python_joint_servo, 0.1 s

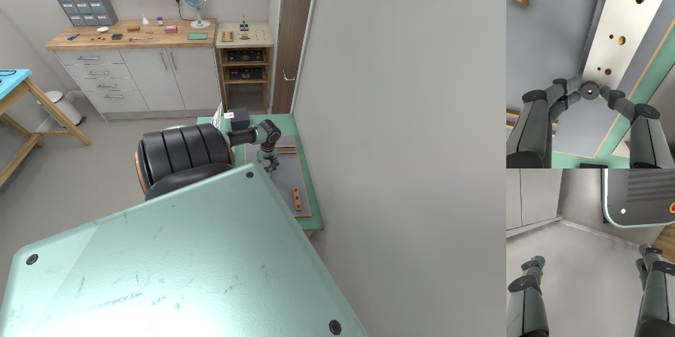R joints -6 2 32 0 -24 -88, 184 -265 628, 3 -4 -100, 2 100 -4, 126, tips 0 -75 146, 12 74 147, -12 74 147. L joints -9 49 83 50 -76 -14, 366 529 938, 0 0 -100, -99 16 0, 26, tips 0 22 145, 12 -21 147, -12 -21 147. Torso joints 930. Base. Head 65 54. Camera 82 68 1682, 25 53 -81, 90 -43 0
right.servo_j([-0.110, 0.033, 0.565, -0.008, -0.422, -1.540])
right.gripper.move(0.126)
right.move_thumb(0.000, -0.075, 0.146)
right.move_index(0.012, 0.074, 0.147)
right.move_middle(-0.012, 0.074, 0.147)
left.servo_j([-0.161, 0.851, 1.455, 0.871, -1.330, -0.248])
left.gripper.move(0.026)
left.move_thumb(0.000, 0.022, 0.145)
left.move_index(0.012, -0.021, 0.147)
left.move_middle(-0.012, -0.021, 0.147)
torso.move(0.930)
base.move(0.000, 0.000, 0.000)
head.move(1.129, 0.943)

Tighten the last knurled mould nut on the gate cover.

left.servo_j([-0.162, 0.848, 1.459, 0.865, -1.330, 0.243])
left.move_middle(-0.012, -0.022, 0.147)
